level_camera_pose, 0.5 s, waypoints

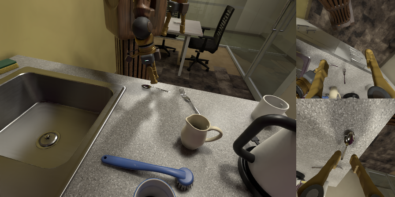R 56 340 549, 32 95 -5, 16 0 99, 26. L 138 190 736, 0 100 0, 85 0 53, 100. Camera 1309, 5 64 77, 100 -8 0
R514585387532595495516500599026 L534547434500600500585500553100

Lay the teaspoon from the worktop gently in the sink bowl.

R518596386531595495517500599026 L535548434
